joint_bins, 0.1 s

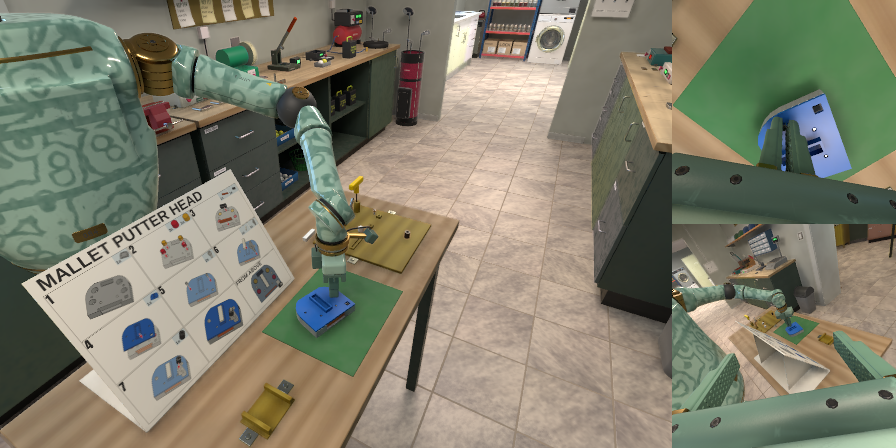R joints 4 59 27 120 -77 92 -64, 345 -285 432, 23 94 -26, 95 -28 -14, 110. L joints 65 53 -91 78 -124 75 61, 462 375 31, 0 0 -100, 80 -59 0, 6. Torso joints 447. Base. Camera 939 -12 622, -64 53 -56, 65 76 -1

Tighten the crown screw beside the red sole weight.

128 128 128 128 128 128 128 255 131 128 123 128 131 125 84 1 128 128 128 128
